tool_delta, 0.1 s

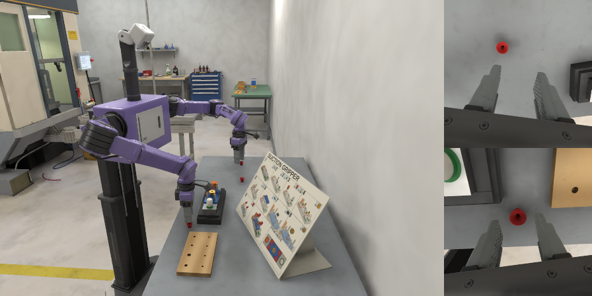R -146 635 981, 0 100 0, 4 0 -100, 46. L 77 547 1352, 0 100 0, -45 0 -89, 46. Base. Camera 689, -1 34 94, 100 2 0

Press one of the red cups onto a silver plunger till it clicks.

R500500500 L501467539500500484500 B500500500
